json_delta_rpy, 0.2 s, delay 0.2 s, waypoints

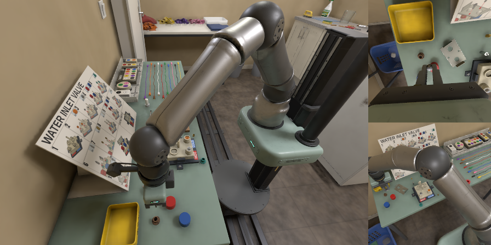R 547 340 905, 1 0 -100, -1 -100 0, 12. Base. Camera 515 555 1379, -11 -73 -67, -99 13 3

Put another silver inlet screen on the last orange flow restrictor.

{"arm": {"position": {"x": -44.4, "y": -93.7, "z": 12.1}, "rotation": {"roll": -0.1, "pitch": 0.4, "yaw": 0.6}, "grip": 0.08}, "base": {"forward": 0.0, "left": -0.6, "turn_left": 0.0}}
